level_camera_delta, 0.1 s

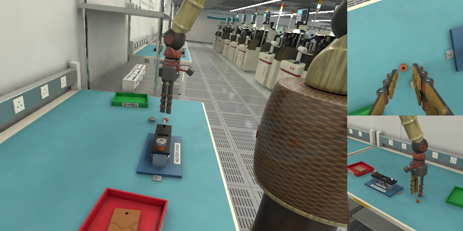R 10 338 904, 0 100 0, -26 0 -97, 34. Camera 1257, 4 38 92, 99 -11 0

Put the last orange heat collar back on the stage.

R500524507501492501500
